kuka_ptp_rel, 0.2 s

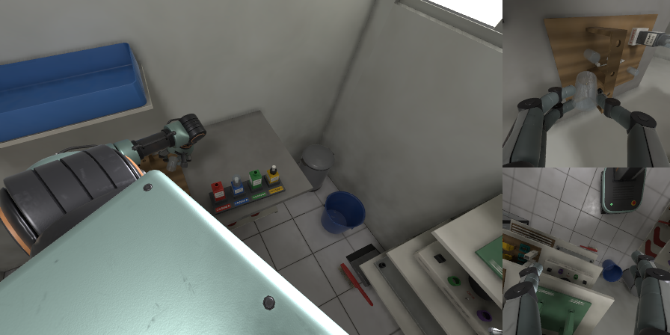R joints -6 77 124 76 -92 -57, 375 -403 368, 0 0 -100, 0 100 0, 126, tips 0 -75 146, 12 74 147, -12 74 147. L joints -16 55 97 26 -96 -27, 296 605 206, -25 48 -84, -76 44 48, 29, tips 0 23 145, 12 -23 146, -12 -23 146. Torso joints 925. Base. Head 40 55. Camera 108 46 875, 44 37 -82, 64 -77 0

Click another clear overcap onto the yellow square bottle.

R: PTP_REL {A1 0.11, A2 -0.20, A3 -0.05, A4 -0.11, A5 -0.19, A6 -0.07}
L: PTP_REL {A1 4.77, A2 -6.42, A3 2.61, A4 -4.96, A5 -1.96, A6 -4.44}
L: GRIP(14.0)
